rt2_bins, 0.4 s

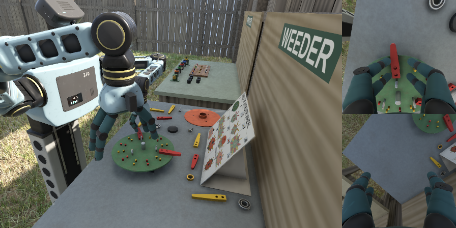R 539 -278 359, 0 0 -100, 50 87 0, 112, tips 19 -66 131, 19 66 131, -19 66 131, -19 -66 131. L 318 143 102, 0 0 -100, 82 58 0, 33, tips 19 25 131, 19 -24 131, -19 -24 131, -19 25 131. Base. Camera 775 -583 619, -34 82 -46, 92 40 3

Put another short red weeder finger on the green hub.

0 128 129 128 128 128 128 0 128 128 128 128 128 128 128 128 128 128 128 128 133 193 125 129 128 35 177 128 128 128 128 128 128 128 128 128 128 128 128 128 128 128
